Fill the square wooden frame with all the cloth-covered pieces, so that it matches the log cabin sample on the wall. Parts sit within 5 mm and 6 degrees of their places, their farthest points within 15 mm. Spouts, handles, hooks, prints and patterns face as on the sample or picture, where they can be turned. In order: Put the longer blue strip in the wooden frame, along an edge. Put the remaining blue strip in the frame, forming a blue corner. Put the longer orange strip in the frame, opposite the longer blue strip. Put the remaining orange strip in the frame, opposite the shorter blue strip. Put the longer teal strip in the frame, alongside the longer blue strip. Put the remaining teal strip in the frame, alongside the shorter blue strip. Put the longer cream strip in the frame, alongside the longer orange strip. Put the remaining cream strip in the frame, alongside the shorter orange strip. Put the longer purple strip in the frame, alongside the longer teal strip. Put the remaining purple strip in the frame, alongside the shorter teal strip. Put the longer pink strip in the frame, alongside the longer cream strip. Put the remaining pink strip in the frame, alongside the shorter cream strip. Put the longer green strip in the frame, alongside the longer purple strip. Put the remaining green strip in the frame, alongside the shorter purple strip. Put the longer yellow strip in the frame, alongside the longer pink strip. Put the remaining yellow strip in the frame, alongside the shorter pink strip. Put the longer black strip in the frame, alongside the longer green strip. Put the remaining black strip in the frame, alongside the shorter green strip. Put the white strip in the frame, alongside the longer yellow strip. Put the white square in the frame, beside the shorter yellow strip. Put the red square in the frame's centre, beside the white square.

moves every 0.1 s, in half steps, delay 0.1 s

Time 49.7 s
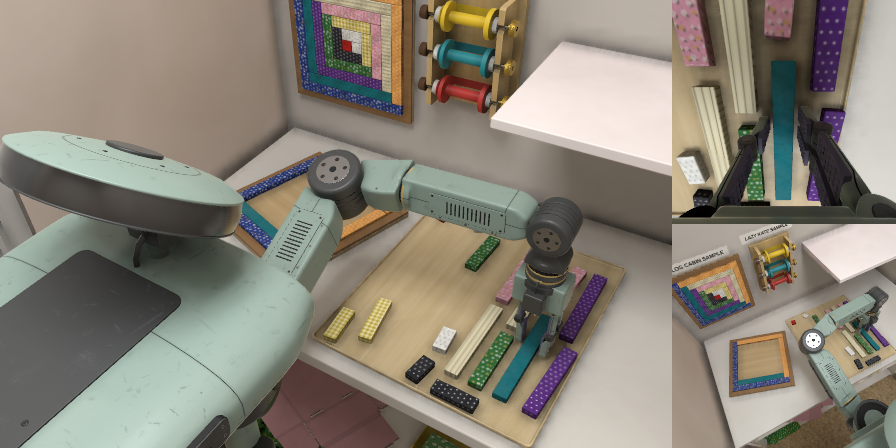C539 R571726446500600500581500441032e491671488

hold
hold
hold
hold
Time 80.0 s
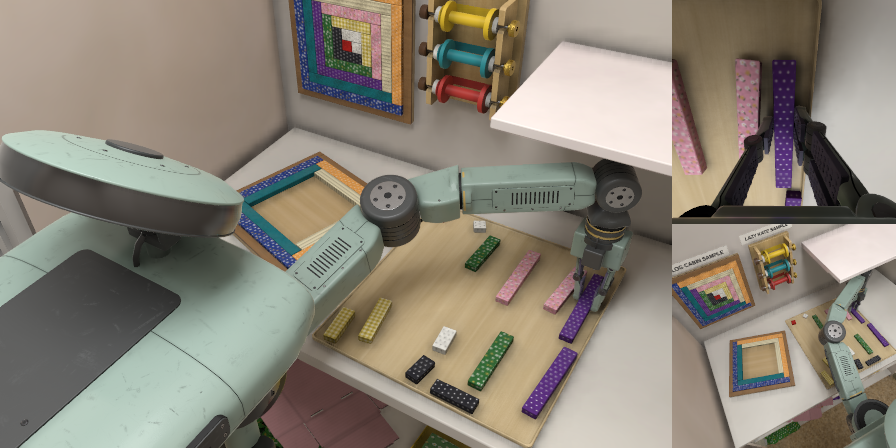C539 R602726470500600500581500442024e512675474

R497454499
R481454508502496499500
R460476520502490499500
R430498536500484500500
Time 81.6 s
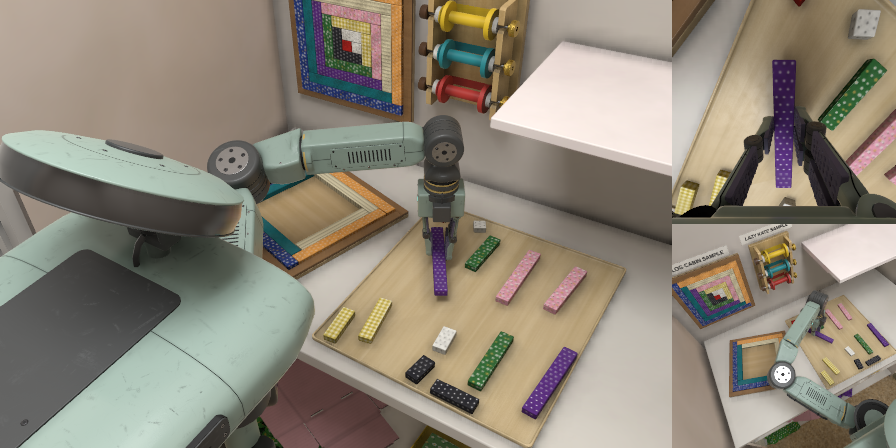C539 R528719506501600503600499500024e438668497

R385492555498472501500
R383498556499472503500
R386500557501472502500
R386500557501472502500
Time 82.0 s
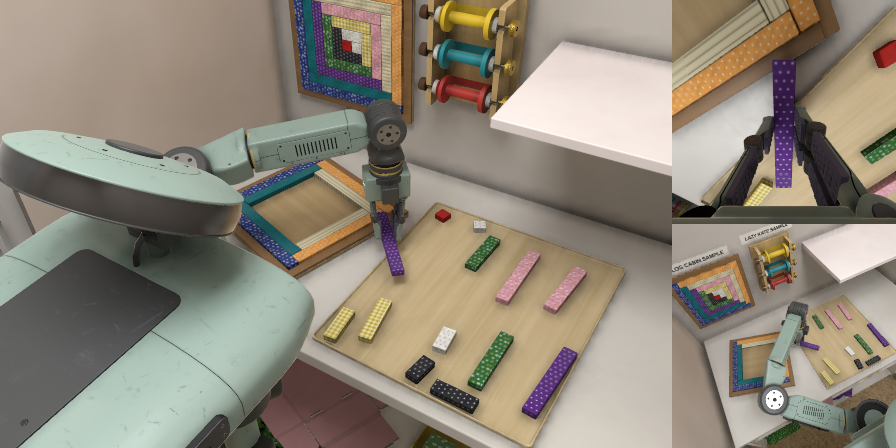C539 R504717518500600502598500520024e418668491

R383500556501472502500
R385500555501472502500e430512466
R383500556501472502500
R385500555500472500500
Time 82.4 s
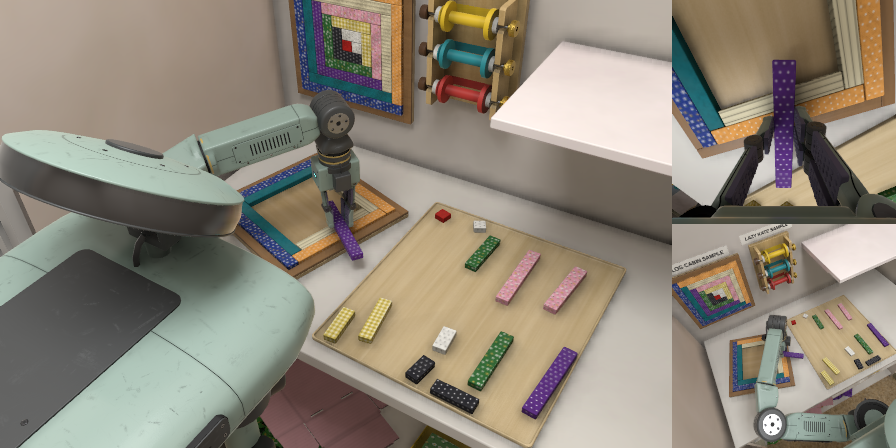C539 R479718530499600503592500540024e402670484

R387500554501472502500
R396504550501474502500
R411506544501478502500
R432510535501484502500
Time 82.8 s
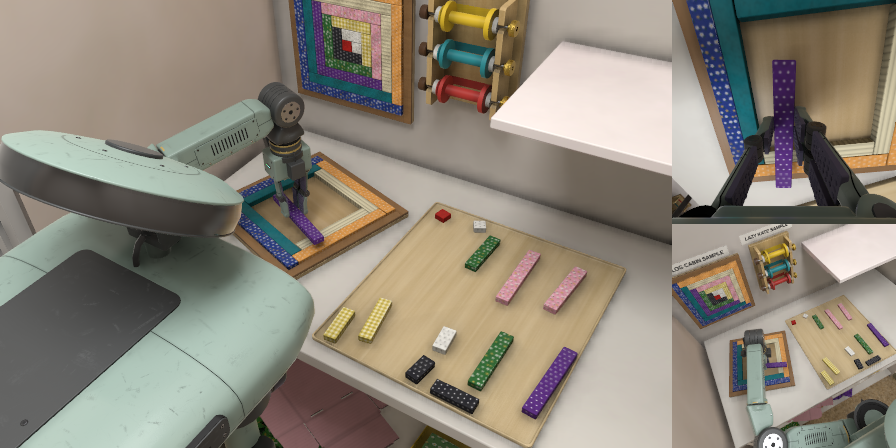C539 R459718539499600503584500555024e393672477

R456512521501490502500
R480508509
R495502503500498500500
hold
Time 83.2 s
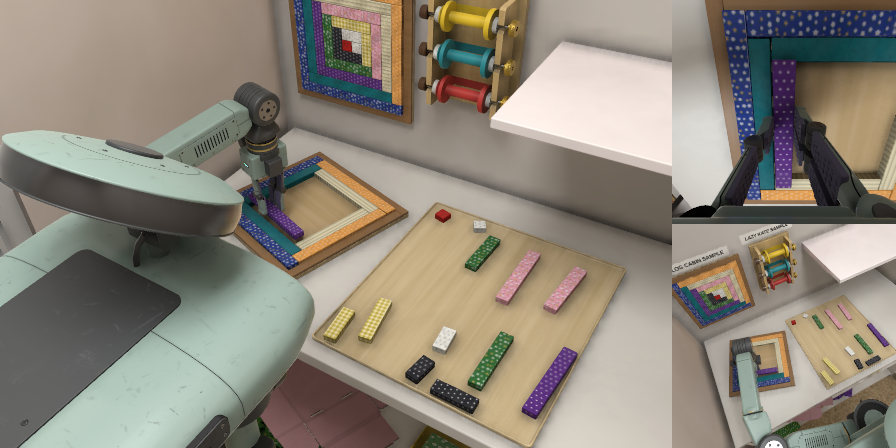C539 R451720543498600503580500560024e392673476

hold
R500500500
hold
R500504500
R500512500
R502514499
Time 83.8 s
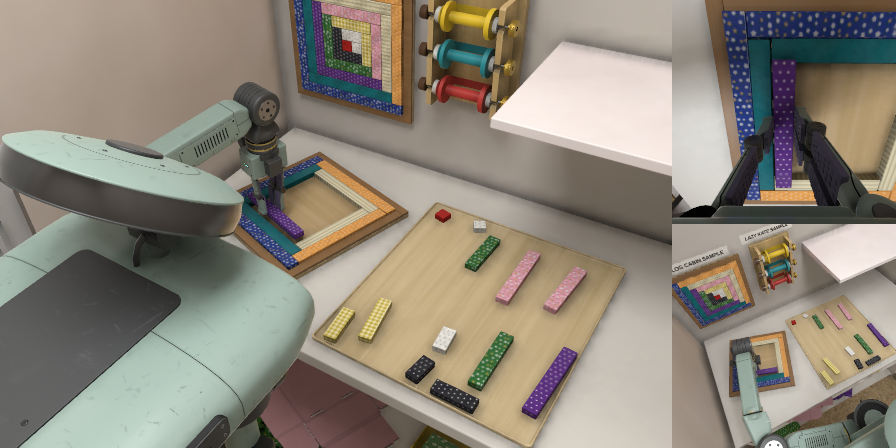C539 R451720543498600503580500561024e391673476

R504510495
R503508493499500498500
R499514496495500496500
R496514498494500495500
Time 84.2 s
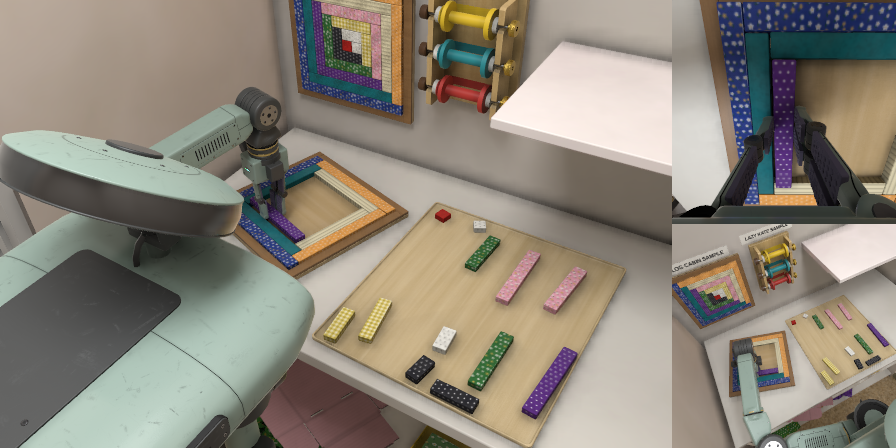C539 R451723542499600502580500561024e391674476

R494510499
R494502499
hold
R497502499
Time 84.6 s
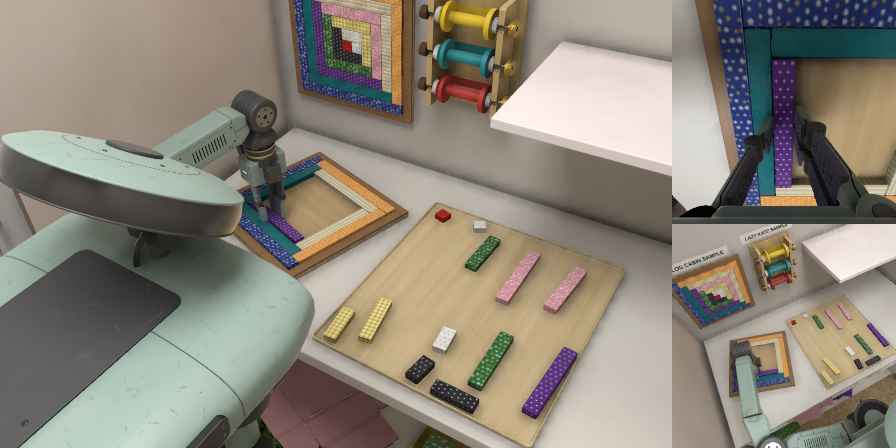C539 R451724542501600500580499560024e390675476

hold
hold
R497502499500500500511
hold
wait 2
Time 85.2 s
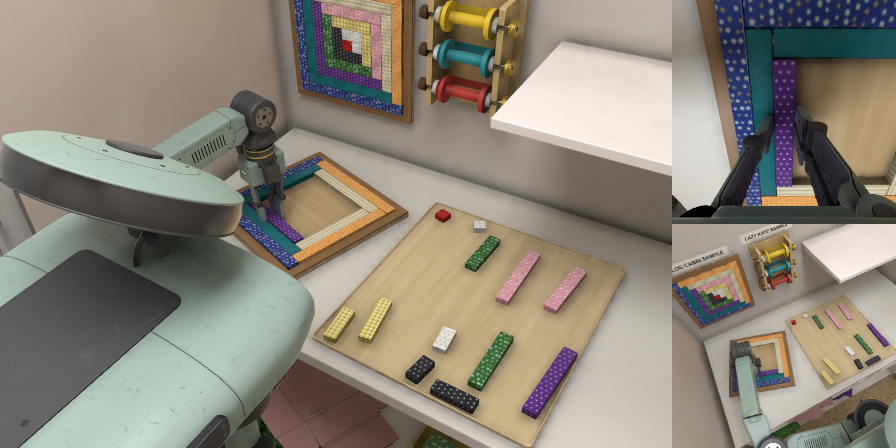C539 R450724542501600500580499560032e390676476

hold
hold
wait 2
R500490500
R502478499
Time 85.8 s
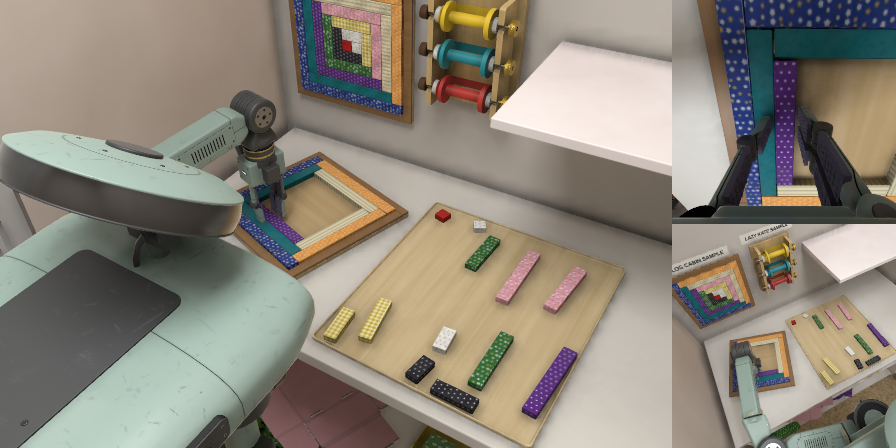C539 R450724542501600500580500560034e390675476

R517470486501504502500
R534474469501510502500
R558480447500518500500
R576486430500524500500
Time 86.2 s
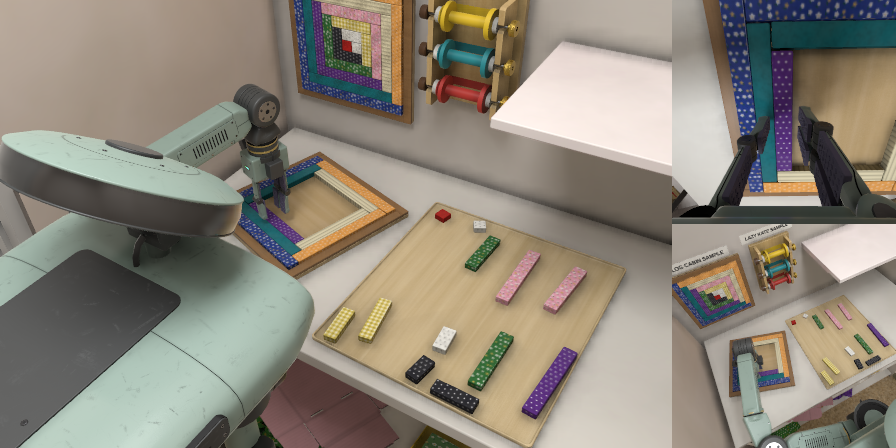C539 R455719538500600501582500557035e391672475

R588494420500528500500e516496513
R593498413500530500500
R593500413497528499500
R595500412497528499500
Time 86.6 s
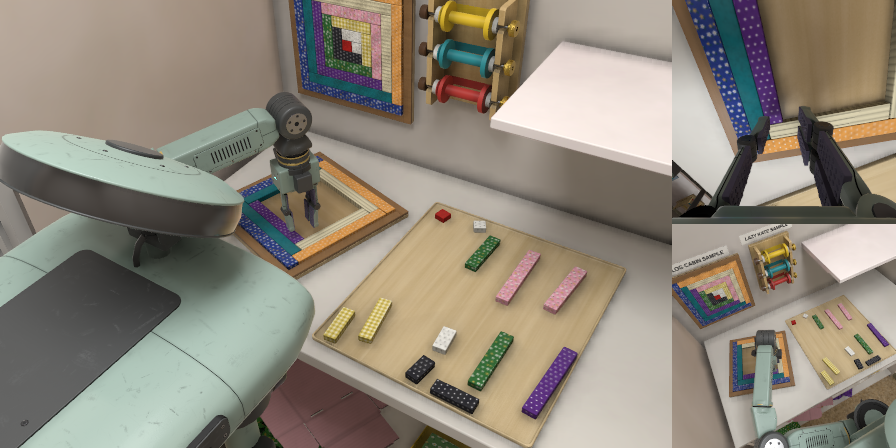C539 R474717521500600501592500539035e396670479

R598500410499530498500
R593500413499530498500
R593500413499530498500
R596500414499528498500e575490538
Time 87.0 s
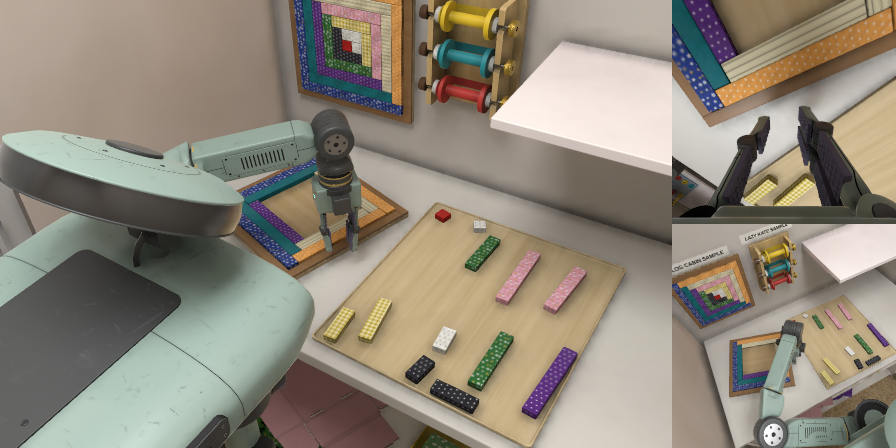C539 R494717502500600501598500518035e407666485

R598500413499528498500e586492540
R593500413498530501500e596516548
R593500413500530500500e604520545
R596502414499528498500
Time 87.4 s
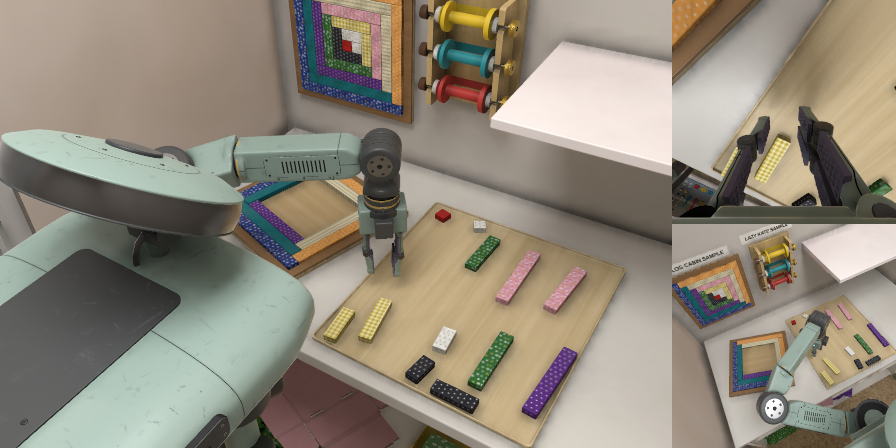C539 R516718481499600501600501494035e428667494

R597500411499530498500
R595500412499530498500
R595500412499528498500e624504504
R595500412499528498500e634528504
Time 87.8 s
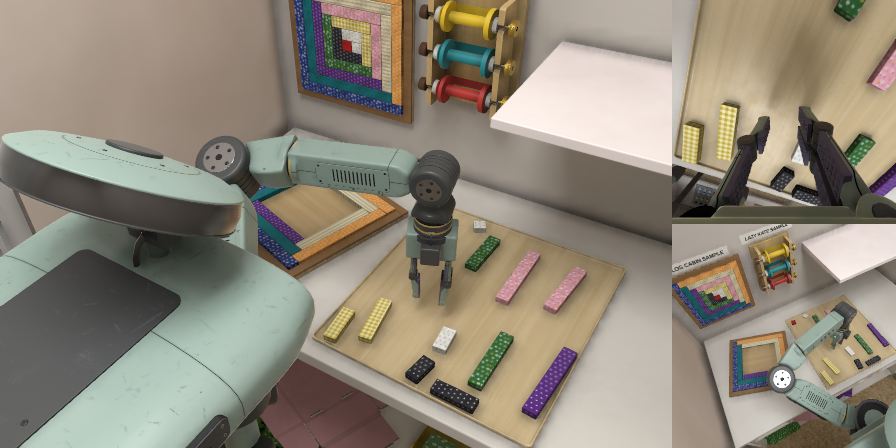C539 R534718465500600501597500475035e453665496

R596500414499530498500e632522491
R594500415500530500500e624506475
R593500413500528500500
R593502413499528498500
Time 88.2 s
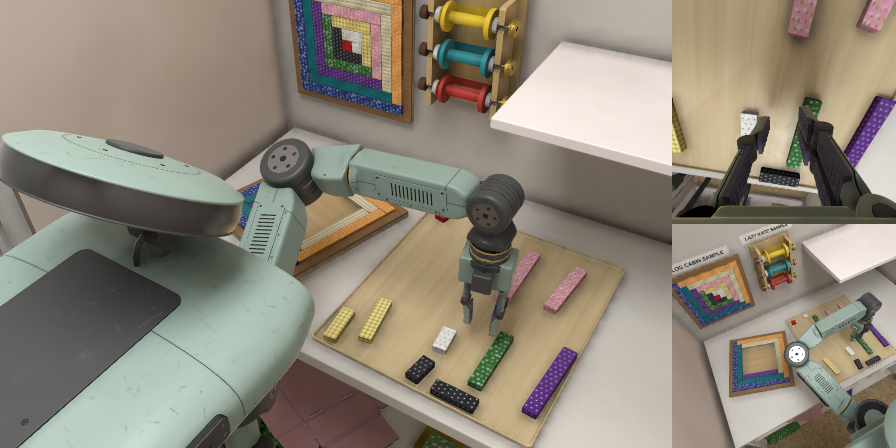C539 R554717446499600500589501455035e481668492

R588506420501526497500
R575510433501524497500
R556516451499518498500
R537518469499512498500
